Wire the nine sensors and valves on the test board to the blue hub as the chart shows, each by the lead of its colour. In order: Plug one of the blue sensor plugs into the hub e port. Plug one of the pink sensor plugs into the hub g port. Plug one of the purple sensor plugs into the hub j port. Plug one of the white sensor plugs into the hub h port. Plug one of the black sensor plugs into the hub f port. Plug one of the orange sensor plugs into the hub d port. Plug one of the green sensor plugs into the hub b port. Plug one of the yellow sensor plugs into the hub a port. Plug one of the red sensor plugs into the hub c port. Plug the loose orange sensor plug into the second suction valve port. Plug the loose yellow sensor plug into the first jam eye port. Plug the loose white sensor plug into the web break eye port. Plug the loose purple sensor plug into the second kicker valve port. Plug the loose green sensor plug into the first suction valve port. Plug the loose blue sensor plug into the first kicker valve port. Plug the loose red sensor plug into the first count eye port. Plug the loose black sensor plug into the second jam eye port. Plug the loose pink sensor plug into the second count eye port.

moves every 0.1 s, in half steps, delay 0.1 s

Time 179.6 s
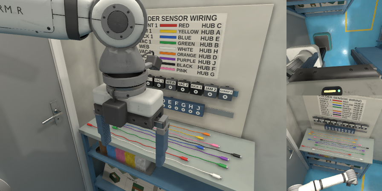C525 R489556317500600499588500452110e395493317

hold
B503500495
B511500484
B522499465
R505502504 B532499446
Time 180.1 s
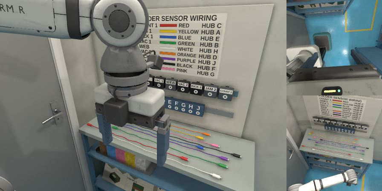C525 R489556317500600500587500451110e397493319

R503502500 B541499429
B546498414
B550496402
R504500499 B548497398
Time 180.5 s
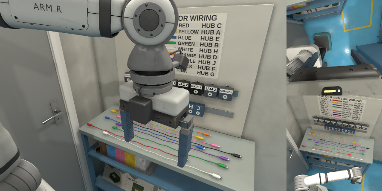C525 R501556318500600500579500439110e407493330

B545496400
R496498499 B539495411
B531493429
R503502500 B518494449
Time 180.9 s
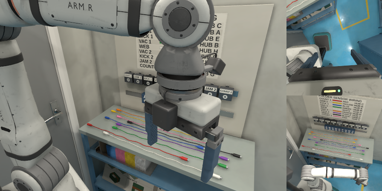C525 R511556311499600500566500425110e422493343

R493498500 B508492476
B508489505
R503500499 B517489521
B529491543
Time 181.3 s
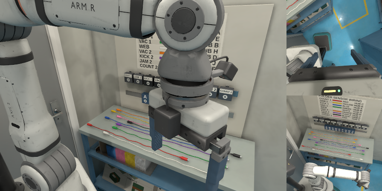C525 R511556307500600500560500420110e426493346

R506500509 B539493567
R501502506 B546495586
R501500503 B550497599
R502500504 B550498604
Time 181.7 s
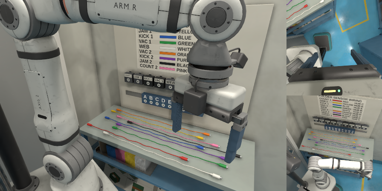C525 R525556325500600500566500425110e436493355

B545498601
B537499592
B527501575
B515501554
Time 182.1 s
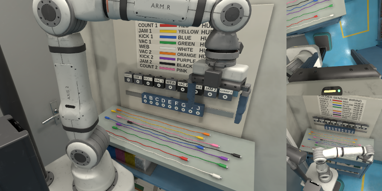C525 R540556352499600500577500436110e448493369

R497500497
R498500491
hold
R501500502
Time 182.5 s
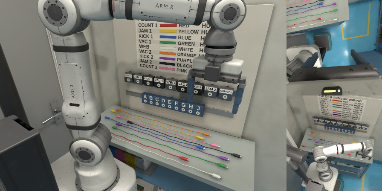C525 R542556360500600500581500441110e450493372

hold
hold
hold
hold
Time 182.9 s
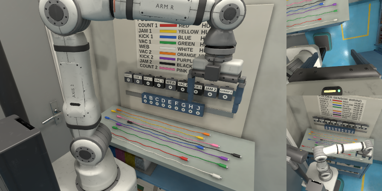C525 R542556360500600500581500442110e450493372

hold
hold
R500502500 B500500500
R500512500e500512500
R500528500e500530500
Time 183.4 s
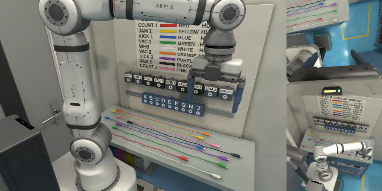C525 R542556360500600500581500442110e450493372

R500544500e500542500
R500554500e500544500
R500552500e500544500
R500546500e500544500
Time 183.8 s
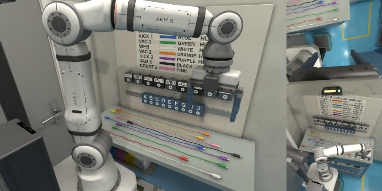C525 R542565360500600500581500442110e450500372

R500542500e500544500
R500542500e500544500
R500540500e500544500
R500530500e500544500
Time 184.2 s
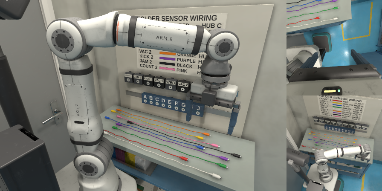C525 R542573360500600500581500442110e450509372

hold
hold
hold
hold
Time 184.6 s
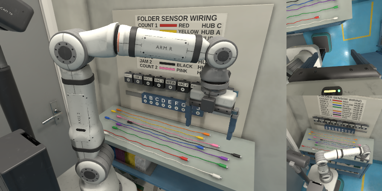C525 R542578360500600500581500442110e450515372

hold
R502508509502504499460
R505518519502510499460
R511534535503518497460
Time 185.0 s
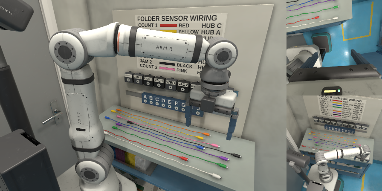C525 R542578361500600500581500441110e450515372

R516548550505528496460
R519558560506534495460
R521562566508536494460
R523566567506538492460
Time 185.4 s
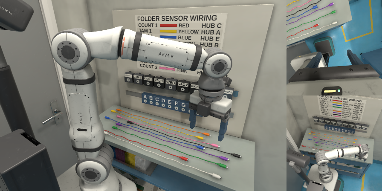C525 R545587370503600502569500427082e451515372

R523566567506538492460
R523564567506538492461
R523564567504538492500
R523566567504538492500
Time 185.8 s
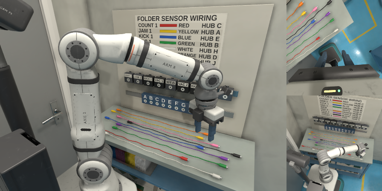C525 R550601384509599505547500411046e456515372

R523566567504538492500
R524564566504538492500
R524564566502538490500
R523564564502538490500
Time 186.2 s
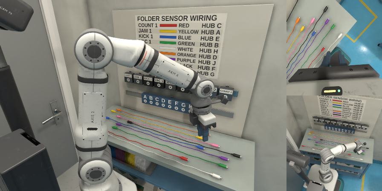C525 R554615398516599503521499402025e464516375

R521566566502538490500
R523566564501538489500
R523564564499538490500
R523564564499538490500
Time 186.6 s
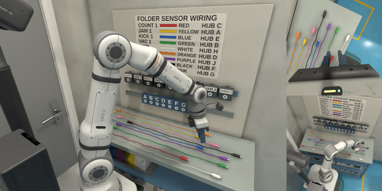C525 R559629412523597498494499400025e475518382

R520564564499538490500
R519562563498538491500
R519558560499536493500
R518552550499532493500
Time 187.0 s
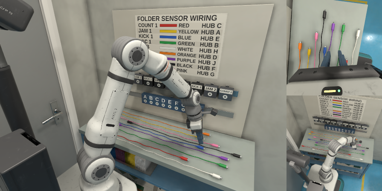C525 R563642425528595490468499405025e487524394

R514542538498526494500
R508526525499516496500
R506514516500508497500
hold
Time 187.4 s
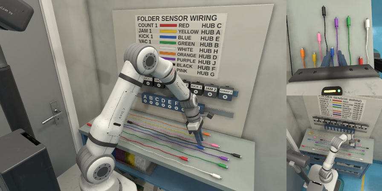C525 R566651434529594483451499413025e494531404

R500502503500502500500
hold
hold
hold
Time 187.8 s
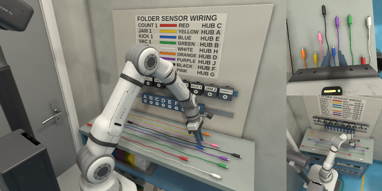C525 R566652435529594483449500414025e495532405

R498508501
R500518503
R500532506
R500540506
R498536504
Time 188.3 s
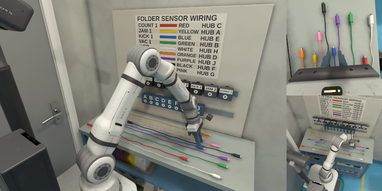C525 R566655436529594483449500414025e497533406

R501522502
R500510500
hold
hold
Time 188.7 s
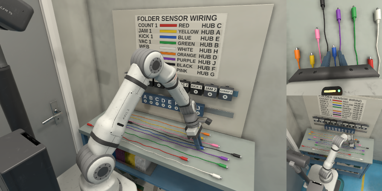C525 R566661436529594483449500414025e499536408

R500500500500500500476
hold
hold
hold
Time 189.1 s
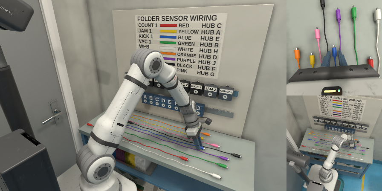C525 R566660436529594483449500414024e499536408

hold
hold
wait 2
R498492501500498500500
R497480503500494500500
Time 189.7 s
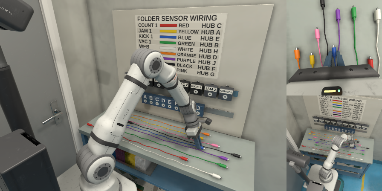C525 R566660436529594483449500414014e499536408

R494464508500488500500
R489456515500480500500
R482452523500470500500
R476456528500464500500
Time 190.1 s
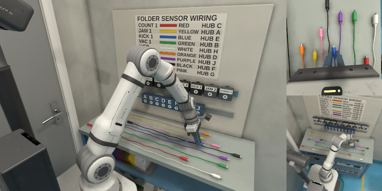C525 R565655437530594484454500411014e495532406

R472462532500462500500
R470466536500462500500
R468472540500462500500
R467474541500460500500
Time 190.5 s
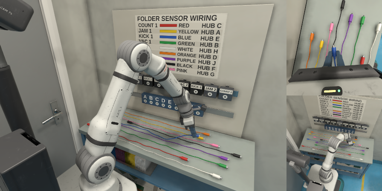C525 R559646444534594494482500402014e487527403

R465478542501460502500
R462480542501462502500
R462482542500462500500
R462484542500462500500
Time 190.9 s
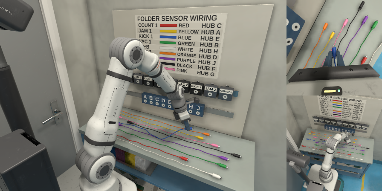C525 R552641453534594503510500400014e481525402

R464486544500462500500
R462486545501462502500
R462488545501462502500
R462488545500462500500
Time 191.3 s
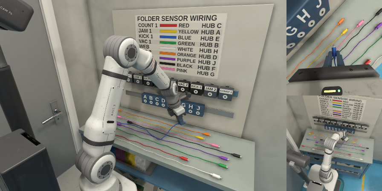C525 R544638462532594512537500407014e477523401

R462486545500460500500
R463486547500460500500
R466488547501462502500
R466488550501462502500
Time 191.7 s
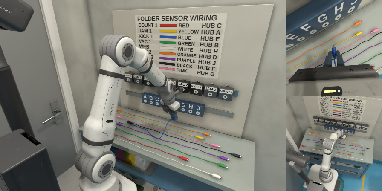C525 R536635471527594520561500421014e474522402

R469488550500462500500
R472488550500464500500
R480492548500470500500
R489492546500476500500
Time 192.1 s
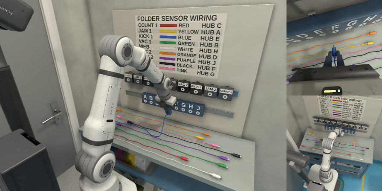C525 R530633482520594527580500440014e474523404

R496494535500486500500
R500496521501494502500
R501498510
hold
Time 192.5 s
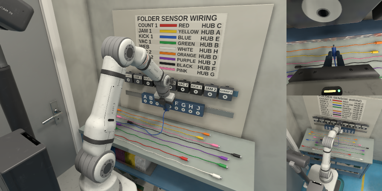C525 R528632489517594529586500449014e475525408

hold
hold
hold
R504500502
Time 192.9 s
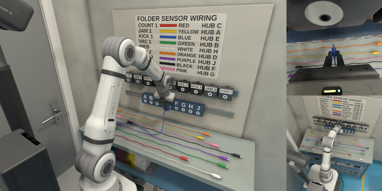C525 R528632489517594529586500450014e475525408

R508502506
R512502511499500498500
R510500515
R509498516
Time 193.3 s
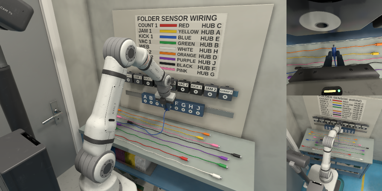C525 R530632491517594529586500450014e476526409

R509498516
R510500518
R511500519
R511500519
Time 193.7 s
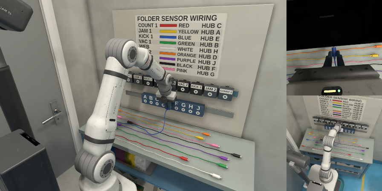C525 R531632493517595528586500450014e477527411

R511500519
R510500518
R509500516506500498500
R506500510
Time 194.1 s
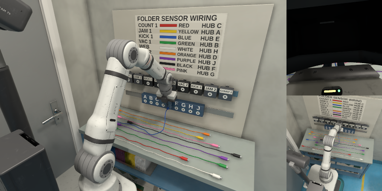C525 R532632494516595527586499450014e478528413

R502500506
R500500500
R497500497
hold
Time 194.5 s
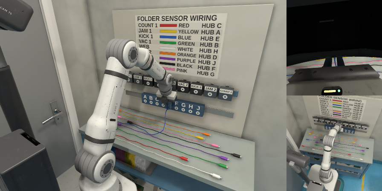C525 R532632494517594529586500450014e477527412

hold
hold
R497498497500500500511
hold
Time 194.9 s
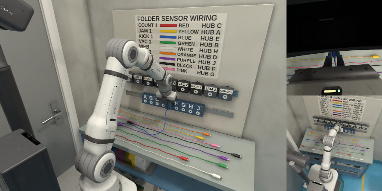C525 R532632494517594530586500450014e477527411

hold
hold
R499500498
R493492495500498500500
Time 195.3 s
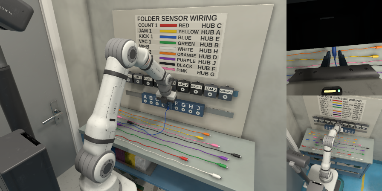C525 R531632493517594530586500450025e477527411

R485480492500494500500
R468466480500486500500
R447460471500478500500
R427464463500470500500
